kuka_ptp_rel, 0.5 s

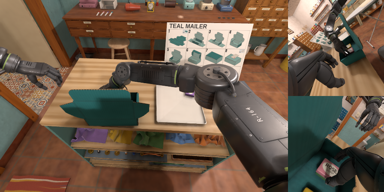R joints 82 0 -102 63 119 -45 -38, 491 169 881, -14 6 -99, 2 100 5, 56, tips 13 5 105, 20 74 106, 5 74 106, -8 33 55, -18 33 50. L joints 86 73 -88 81 132 -72 -74, 504 364 992, 4 -13 -99, -27 95 -14, 41, tips 13 -13 104, 18 -67 105, 4 -67 105, -11 -67 102, -23 -68 91. Torso joints 710. Base. Head 0 50. Camera 131 3 1375, 64 0 -77, 0 -100 0

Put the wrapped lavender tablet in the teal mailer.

R: PTP_REL {A1 4.99, A2 1.94, A3 1.13, A4 3.83, A5 1.45, A6 -2.07, A7 3.25}
L: PTP_REL {A1 0.07, A2 -0.04, A3 0.02, A4 -0.09, A5 0.01, A6 -0.11, A7 0.03}
L: GRIP(41.6)
